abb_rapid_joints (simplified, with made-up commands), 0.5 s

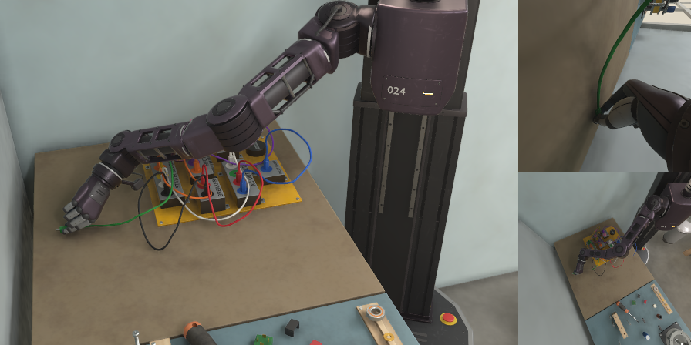R joints 67 26 116 68 -12 -66 -168, 421 -656 9, 24 -75 -62, 94 34 -5, 1, tips 15 30 106, 13 50 107, 5 38 53, -9 36 47, -18 35 43. Torso joints 642. Base. Camera 1349 -5 829, -81 -21 -55, -25 97 -1
MoveAbsJ [67.5,26.0,115.7,68.1,-12.0,-65.8,-168.3], v10, fine, tool0;
g_MoveTo 0.6;
Set_thumb [15.5,30.3,105.7];
Set_index [13.1,49.6,107.0];
Set_middle [5.5,37.5,53.2];
Set_ring [-8.8,35.9,47.3];
Set_little [-18.4,34.7,43.0];
Set_torso [642.0];
Set_base [0.0,0.0,0.0];

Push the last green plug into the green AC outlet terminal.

MoveAbsJ [66.1,25.4,114.3,68.1,-10.7,-66.0,-166.7], v20, fine, tool0;
g_MoveTo 18.6;
Set_thumb [13.7,16.2,103.8];
Set_index [12.6,61.3,105.1];
Set_middle [5.5,36.6,57.3];
Set_ring [-8.8,34.8,51.9];
Set_little [-17.4,32.7,45.0];
Set_base [0.1,0.0,0.0];
